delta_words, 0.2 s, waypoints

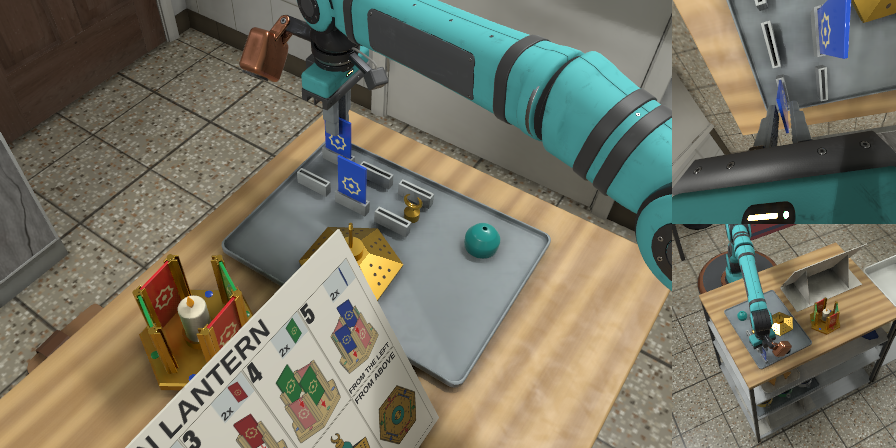R -12 687 788, 0 100 0, -57 0 -82, 17. Base. Camera 1581, -2 77 64, 100 2 0

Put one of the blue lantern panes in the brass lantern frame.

R right 0 close 17 B500500500
